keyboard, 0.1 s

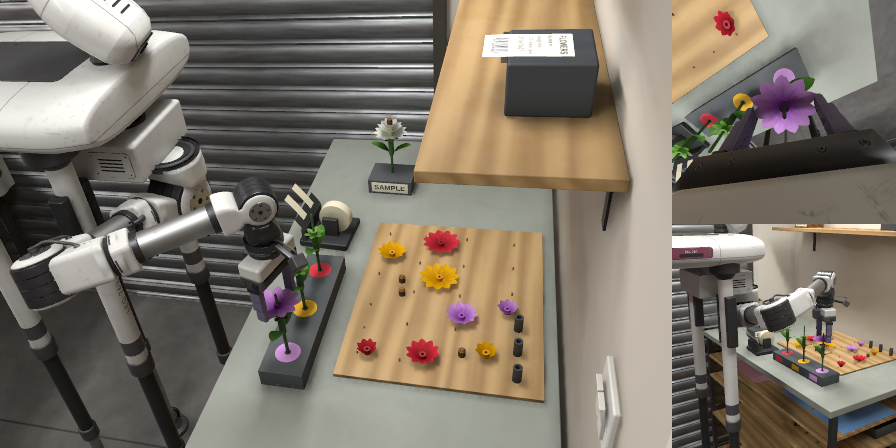R -195 810 870, 0 100 0, -50 0 -87, 79. Base. Camera 997, -6 60 80, 99 10 0

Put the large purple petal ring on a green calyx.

> f2 x2
